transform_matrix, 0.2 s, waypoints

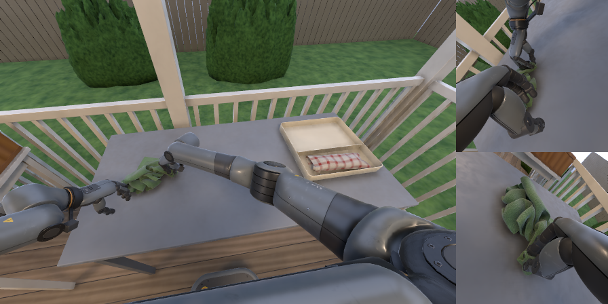R 587 185 823, 0 1 -100, 32 95 1, 2, tips 16 36 124, 24 53 126, 6 56 124, -13 47 121. L 413 333 917, -2 -1 -100, -82 58 1, 40, tips 16 -19 123, 26 -75 124, 6 -75 125, -15 -75 121. Base. Head -8 50. Camera 125 -10 1476, 64 -9 -77, -14 -99 0
right matrix: -0.948 0.318 0.001 0.587 0.318 0.948 0.010 0.185 0.002 0.010 -1.000 0.823; gripper: 0.002; thumb: 0.016 0.036 0.124; index: 0.024 0.053 0.126; middle: 0.006 0.056 0.124; ring: -0.013 0.047 0.121
left matrix: -0.577 -0.816 -0.018 0.413 -0.816 0.577 -0.008 0.333 0.017 0.010 -1.000 0.917; gripper: 0.040; thumb: 0.016 -0.019 0.123; index: 0.026 -0.075 0.124; middle: 0.006 -0.075 0.125; ring: -0.015 -0.075 0.121
base: 0.000 0.000 0.000
head: -0.141 0.873

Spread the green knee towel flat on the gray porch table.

right matrix: -0.947 0.321 -0.003 0.587 0.321 0.947 0.007 0.183 0.005 0.006 -1.000 0.833; gripper: 0.000; thumb: 0.023 0.078 0.101; index: 0.022 0.026 0.112; middle: 0.006 0.043 0.119
left matrix: -0.566 -0.824 -0.022 0.413 -0.824 0.566 -0.012 0.332 0.022 0.011 -1.000 0.916; ring: -0.015 -0.074 0.121
base: 0.000 0.000 -0.001
